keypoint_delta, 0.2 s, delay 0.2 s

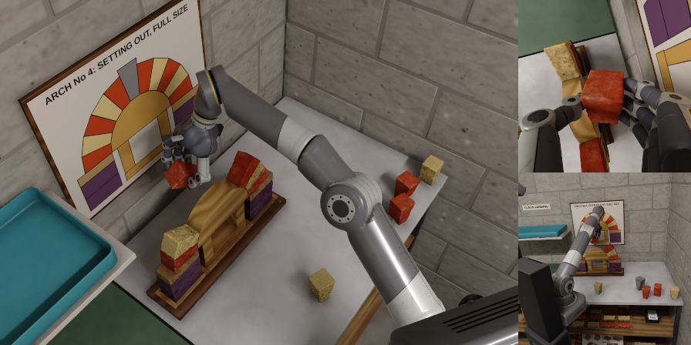R -195 1034 855, -33 93 -12, -54 -8 84, 47, tips 0 -36 175, 30 34 178, 0 34 178, -30 34 178. Base. Camera 1376, 0 77 64, 100 1 0

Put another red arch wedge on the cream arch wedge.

R475508431542495486537512443t500521494i500488498m500488498r500488498 B500500500
